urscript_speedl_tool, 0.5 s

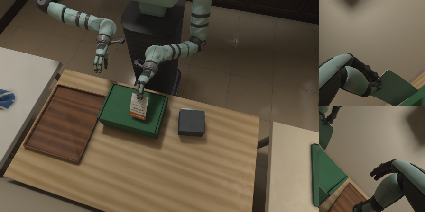R -284 728 506, -12 75 -66, -13 -67 -73, 66, tips 13 0 105, 18 79 105, 3 79 105. L -94 695 340, -18 64 -75, 15 77 62, 0, tips 13 -31 104, 20 -40 105, 6 -42 104. Base. Camera 903, -2 92 39, 100 2 0

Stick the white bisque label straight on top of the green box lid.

speedl(in_tool([-0.001, 0.000, 0.000, 0.00, 0.00, 0.00]), a=5) # right
rq_move(45) # right
set_thumb([0.000, 0.000, 0.000]) # right
set_index([0.000, 0.000, 0.000]) # right
set_middle([0.000, 0.000, 0.000]) # right
speedl(in_tool([0.081, -0.008, 0.022, 0.00, 0.03, 0.04]), a=5) # left
rq_move(255) # left
set_thumb([0.002, 0.000, 0.000]) # left
set_index([0.001, -0.003, 0.002]) # left
set_middle([0.000, 0.002, -0.001]) # left
set_base([0.000, 0.000, 0.000])
